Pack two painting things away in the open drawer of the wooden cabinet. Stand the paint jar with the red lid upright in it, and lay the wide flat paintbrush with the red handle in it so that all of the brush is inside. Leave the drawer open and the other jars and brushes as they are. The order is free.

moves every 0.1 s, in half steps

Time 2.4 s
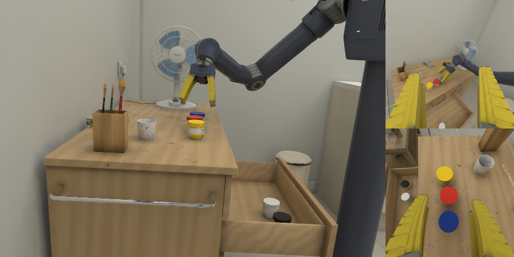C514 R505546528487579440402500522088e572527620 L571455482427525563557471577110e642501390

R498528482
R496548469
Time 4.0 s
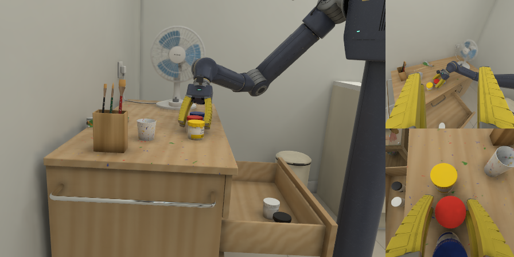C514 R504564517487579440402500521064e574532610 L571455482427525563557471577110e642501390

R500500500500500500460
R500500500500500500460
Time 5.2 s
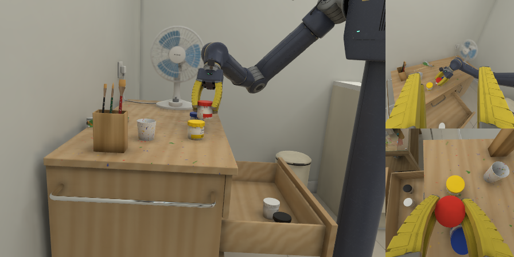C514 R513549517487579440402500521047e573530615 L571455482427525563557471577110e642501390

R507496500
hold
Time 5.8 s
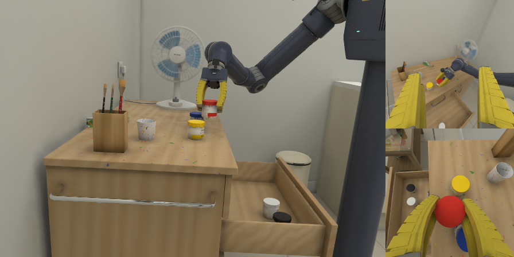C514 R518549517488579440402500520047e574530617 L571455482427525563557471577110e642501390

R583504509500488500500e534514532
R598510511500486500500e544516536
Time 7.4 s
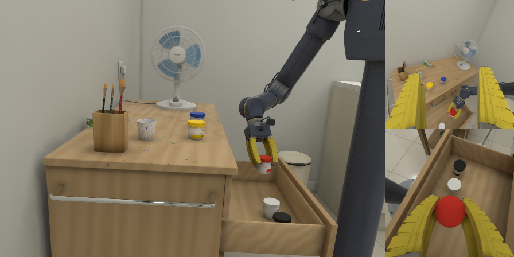C514 R572603523518579441404501471047e608544629 L571455482427525563557471577110e642501390

R501602503501490503500
R499592502
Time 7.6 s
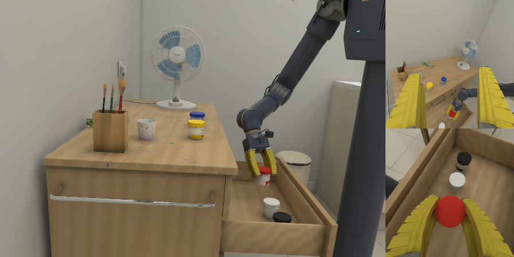C514 R573615523521579442406500467047e608545626 L571455482427525563557471577110e642501390

R500578500502498501500e510518466
R500564500e511516469
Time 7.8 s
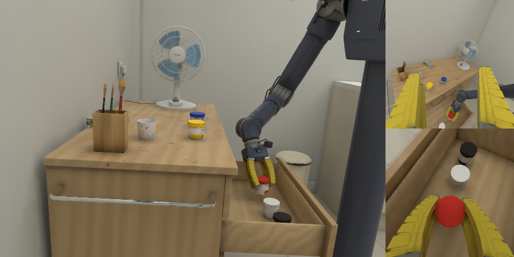C514 R573622523521579442406500466047e609547622 L571455482427525563557471577110e642501390

R499550502e506512476
R499534502e504508483
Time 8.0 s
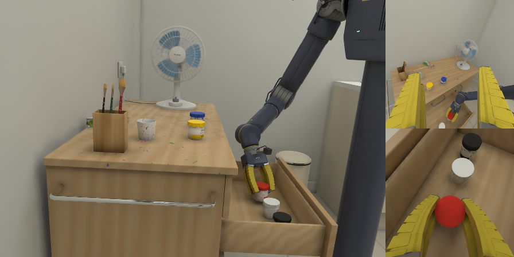C514 R573628523521579442406500466047e609549619 L571455482427525563557471577110e642501390

R500522500502500501530
hold
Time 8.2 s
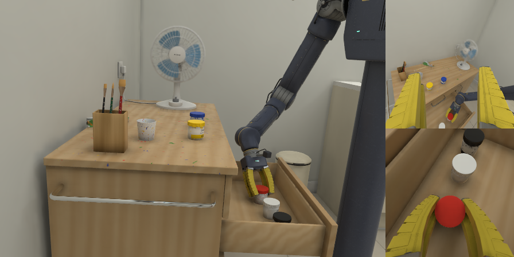C514 R572632523521579442406500466047e610549618 L571455482427525563557471577110e642501390

hold
R500504500
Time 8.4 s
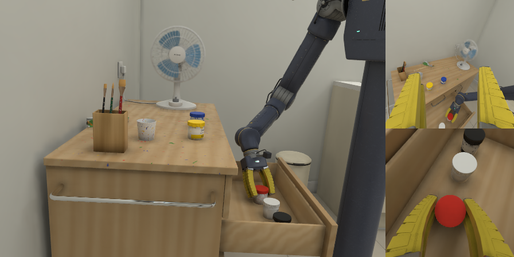C514 R572632523521579443406500466061e610549618 L571455482427525563557471577110e642501390

hold
hold
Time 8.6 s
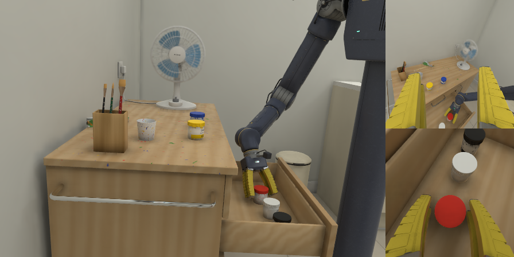C514 R572632523521579443406500466079e610549618 L571455482427525563557471577110e642501390

hold
hold
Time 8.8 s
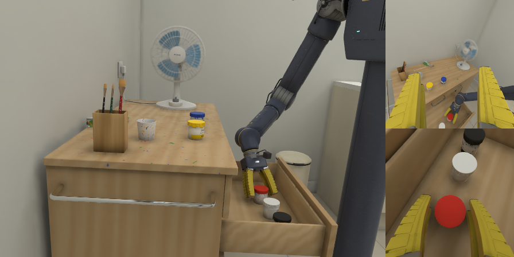C514 R572632523521579443406500466079e610549618 L571455482427525563557471577110e642501390

R500484500
R500464500
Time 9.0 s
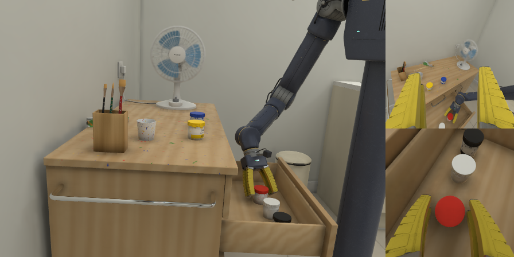C514 R572630523521579443406500466079e609549618 L571455482427525563557471577110e642501390

R500438500498500499500
R500416500496502499500e497484538
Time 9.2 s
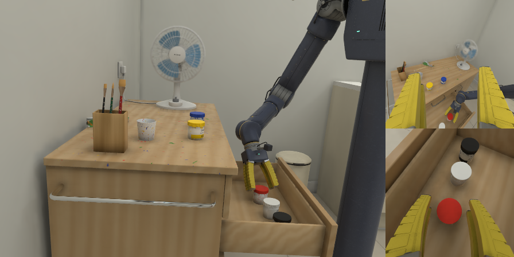C514 R572625523521579442406500466079e609547622 L571455482427525563557471577110e642501390

R498404499488506500500e510486543
R496406499478512500500e527488544
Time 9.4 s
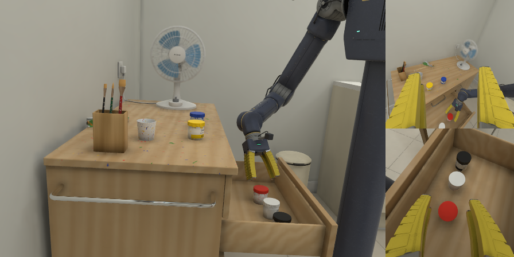C514 R572614523519577439405499468079e610546626 L571455482427525563557471577110e642501390

R496426499471516500500e544496536
R494448498469516499500e547500526
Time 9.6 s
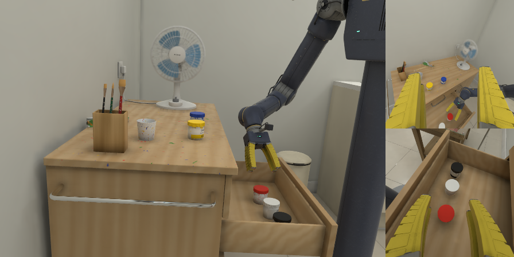C514 R572606523515571431403495474079e614545631 L571455482427525563557471577110e642501390

R497472498479510499500e514492523
R498490499491504499500e474478526
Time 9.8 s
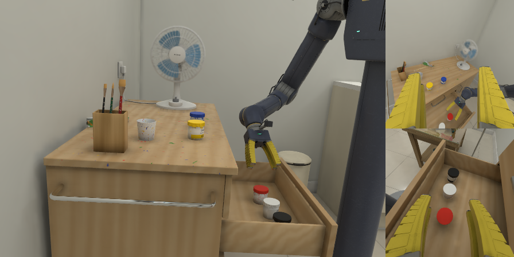C514 R571602523512564425402494479079e616544633 L571455482427525563557471577110e642501390

Re454472527
R500502500e450470525
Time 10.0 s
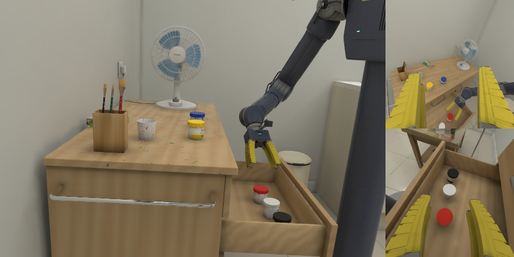C514 R571602523512564424402494479079e611541636 L571455482427525563557471577110e642501390

Re448468521
Re450468518
